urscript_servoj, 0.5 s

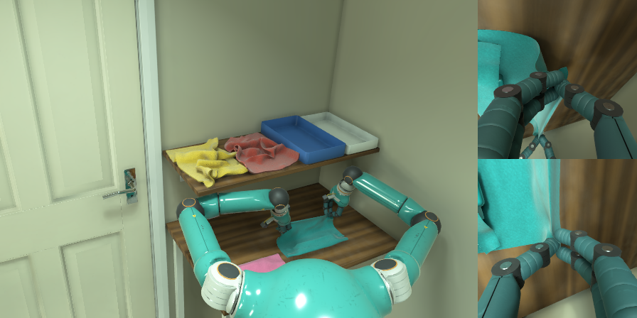R joints 104 72 -53 94 83 -83 24, 640 -232 71, 35 15 -92, 86 34 38, 0, tips 0 -6 147, 12 5 148, -12 5 148. L joints 120 48 -69 111 -112 83 117, 553 -17 72, 49 -19 -85, 80 48 35, 0, tips 0 5 146, 12 -1 145, -12 -5 148. Torso joints 309. Base. Camera -812 306 1069, 88 -10 -46, -9 -100 4
servoj([1.8171, 1.2644, -0.9198, 1.6438, 1.4555, -1.4410, 0.4204]) # right
rq_move(255) # right
set_thumb([0.000, -0.006, 0.147]) # right
set_index([0.012, 0.005, 0.148]) # right
set_middle([-0.012, 0.005, 0.148]) # right
servoj([2.1008, 0.8453, -1.1983, 1.9424, -1.9623, 1.4545, 2.0470]) # left
rq_move(255) # left
set_thumb([0.000, 0.005, 0.146]) # left
set_index([0.012, -0.001, 0.145]) # left
set_middle([-0.012, -0.005, 0.148]) # left
set_torso([0.309])
set_base([0.000, 0.000, 0.0000])

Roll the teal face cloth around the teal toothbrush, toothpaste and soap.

servoj([1.8142, 1.2847, -0.9105, 1.6671, 1.4690, -1.4492, 0.4266]) # right
set_thumb([0.000, 0.005, 0.142]) # right
set_index([0.012, -0.004, 0.144]) # right
set_middle([-0.012, -0.004, 0.144]) # right
servoj([2.1007, 0.8473, -1.1897, 1.9656, -1.9647, 1.4573, 2.0698]) # left
set_thumb([0.000, -0.004, 0.142]) # left
set_index([0.012, 0.002, 0.144]) # left
set_middle([-0.012, 0.005, 0.144]) # left
